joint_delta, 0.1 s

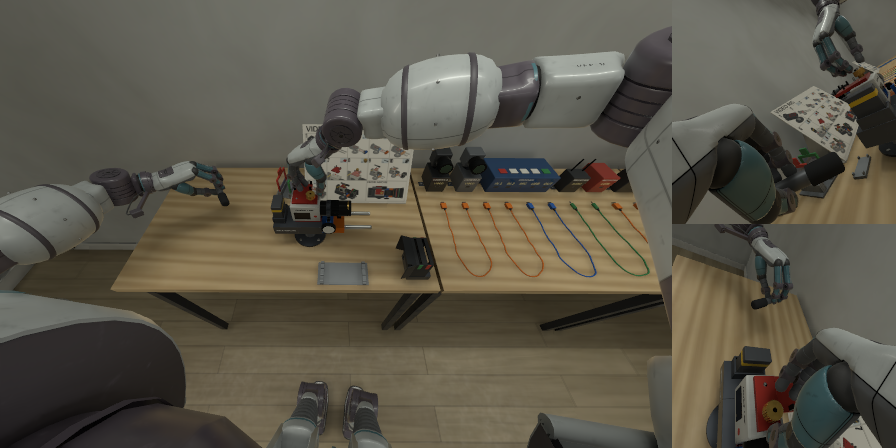R joints 102 23 -106 108 75 -45 27, 561 153 246, -2 -8 -100, 42 90 -8, 41, tips 21 27 153, 34 89 154, 9 89 154. L joints 6 73 -16 88 157 -44 -98, 592 500 165, 40 -45 -80, -52 61 -60, 14, tips 21 -39 153, 34 -73 155, 9 -74 154. Torso joints 568. Base. Head 8 54. Camera 101 11 718, 58 8 -81, 14 -99 0

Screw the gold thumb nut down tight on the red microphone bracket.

R516521509509564502410519t500489500i500511500m500511500 L446544536609429649621486t501482495i498510497m499509496 B500500500
